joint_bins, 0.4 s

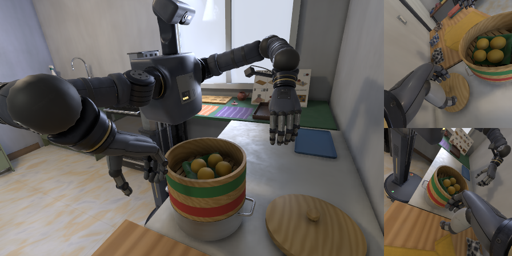R joints 63 103 -57 98 134 -94 -85, 322 -480 273, 0 0 -100, 7 100 0, 36, tips 15 21 125, 21 73 126, 4 72 125, -12 73 122, -27 75 109. L joints 106 11 -101 85 110 -47 -6, 509 -125 258, 0 0 -100, -23 97 0, 53, tips 15 -13 124, 21 -80 125, 4 -81 125, -13 -81 121, -27 -84 109. Torso joints 677. Base. Camera 609 -677 521, -53 75 -39, 83 55 -8

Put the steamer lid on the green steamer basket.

127 133 124 119 131 126 120 96 128 128 128 128 128 128 128 128 128 128 128 128 128 128 128 110 107 129 82 125 126 113 152 128 129 128 128 126 128 128 126 128 128 126 128 128 126 128 128 128 128 128
